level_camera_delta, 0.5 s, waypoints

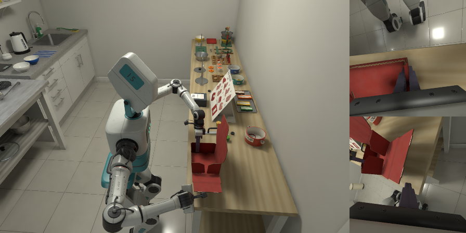R 88 1100 726, 19 79 59, 8 58 -81, 0. L 153 1140 1117, -1 96 -27, 5 27 96, 9. Base. Camera 1166, 0 61 80, 100 0 0

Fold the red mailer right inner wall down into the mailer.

R561476527514496499540 L501501498513500499491 B500500500
